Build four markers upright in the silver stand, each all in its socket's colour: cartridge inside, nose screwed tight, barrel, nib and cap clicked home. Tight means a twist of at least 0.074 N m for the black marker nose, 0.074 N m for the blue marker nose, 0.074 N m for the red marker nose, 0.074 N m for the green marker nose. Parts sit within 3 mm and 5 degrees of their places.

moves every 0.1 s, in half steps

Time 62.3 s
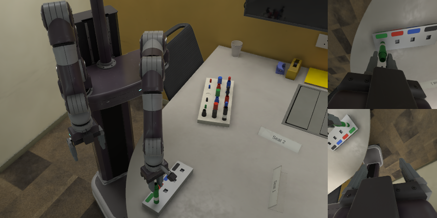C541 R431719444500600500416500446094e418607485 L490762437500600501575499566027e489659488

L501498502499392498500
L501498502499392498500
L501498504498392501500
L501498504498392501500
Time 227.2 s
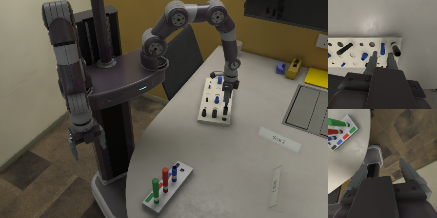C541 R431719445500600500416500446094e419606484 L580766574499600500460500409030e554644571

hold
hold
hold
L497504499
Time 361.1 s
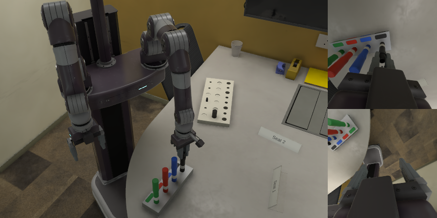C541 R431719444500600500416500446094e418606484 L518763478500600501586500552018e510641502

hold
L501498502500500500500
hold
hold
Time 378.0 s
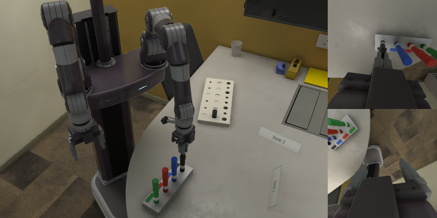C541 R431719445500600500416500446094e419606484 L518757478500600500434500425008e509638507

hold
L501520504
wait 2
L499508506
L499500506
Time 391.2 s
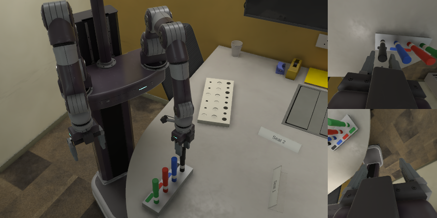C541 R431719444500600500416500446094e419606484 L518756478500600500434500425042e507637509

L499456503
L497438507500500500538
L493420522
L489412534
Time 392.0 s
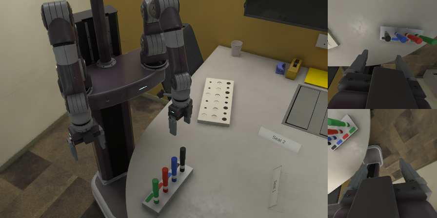C541 R431719445500600500416500446094e419606484 L515729487500600499434500425080e502616526

hold
hold
hold
L499498503
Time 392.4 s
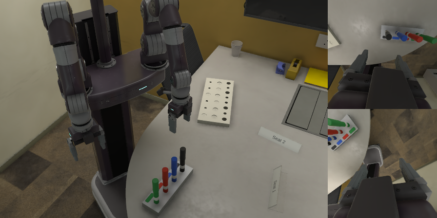C541 R431719444500600500416500446094e419606484 L515728488500600500434500425080e501615528

hold
hold
hold
hold
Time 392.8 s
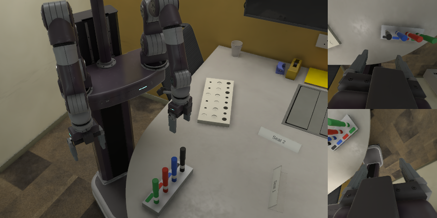C541 R431719445500600500416500446094e419606484 L515728488500600500434500425080e501615528

hold
hold
hold
hold
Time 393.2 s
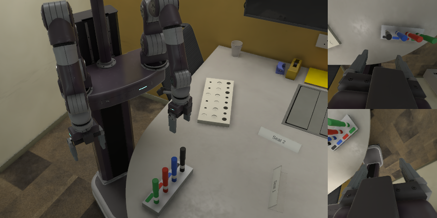C541 R431719444500600500416500446094e419606484 L515728488500600500434500425080e501615528

done
